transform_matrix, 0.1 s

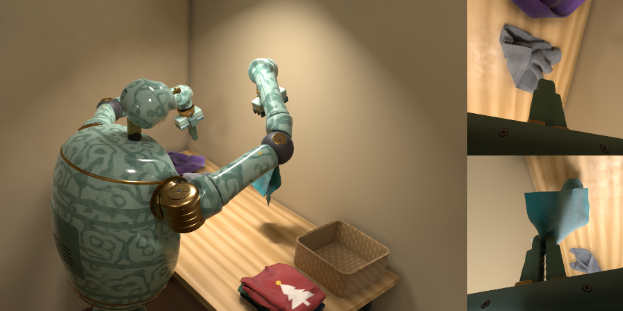R 576 -45 447, 37 1 -93, -92 9 -37, 4. L 598 431 228, 34 0 -94, 94 -10 33, 0. Base. Camera -548 -1109 1041, 60 68 -42, 76 -64 6
right matrix: -0.077 -0.925 0.372 0.576 -0.996 0.085 0.005 -0.045 -0.037 -0.371 -0.928 0.447; gripper: 0.004
left matrix: 0.094 0.937 0.336 0.598 0.995 -0.102 0.004 0.431 0.038 0.334 -0.942 0.228; gripper: 0.000
base: 0.000 0.000 0.000

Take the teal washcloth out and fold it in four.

right matrix: -0.075 -0.925 0.373 0.576 -0.996 0.083 0.006 -0.045 -0.036 -0.371 -0.928 0.447; gripper: 0.003
left matrix: 0.094 0.937 0.337 0.598 0.995 -0.102 0.004 0.431 0.038 0.334 -0.942 0.228
